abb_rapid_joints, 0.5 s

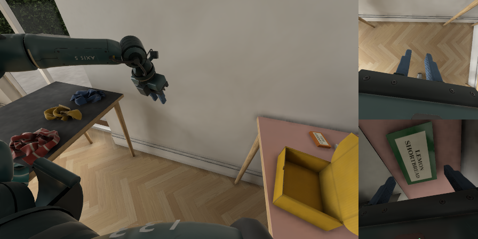R joints 92 105 -135 60 -73 58 -47, 91 -741 60, -13 -1 -99, -3 -100 1, 105. L joints 120 61 -120 108 -92 64 39, 513 295 307, 40 -5 -91, -13 -99 0, 30. Torso joints 479. Base. Head 24 41. Camera 107 34 615, 69 30 -66, 40 -92 0
T_ROB_R: MoveAbsJ [92.1,105.2,-134.7,60.1,-73.1,57.8,-47.3], vmax, fine, tool0;
T_ROB_R: g_MoveTo 105.2;
T_ROB_L: MoveAbsJ [120.5,61.4,-119.9,108.2,-92.2,64.0,38.9], vmax, fine, tool0;
T_ROB_L: g_MoveTo 29.8;
Set_torso [478.7];
Set_base [0.0,0.0,0.0];
Set_head [23.5,40.9];

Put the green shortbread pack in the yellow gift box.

T_ROB_R: MoveAbsJ [77.2,90.6,-147.9,51.8,-39.4,45.0,-59.0], vmax, fine, tool0;
T_ROB_L: MoveAbsJ [120.4,61.4,-120.0,108.3,-92.3,64.0,39.0], vmax, fine, tool0;
Set_base [0.0,-0.1,0.0];
